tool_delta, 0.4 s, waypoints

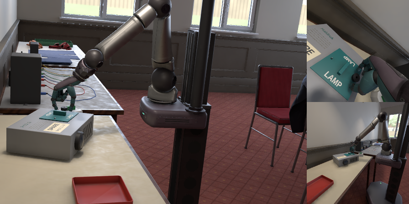R -330 419 1545, 0 100 0, -100 0 -5, 28, tips 17 16 125, 15 73 125, 6 44 74, -10 40 66, -21 39 60. Camera 539, 2 23 97, 100 -9 0

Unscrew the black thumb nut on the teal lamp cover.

R499495501500500500495t497504500i500500500m500500499r500500499l500500500
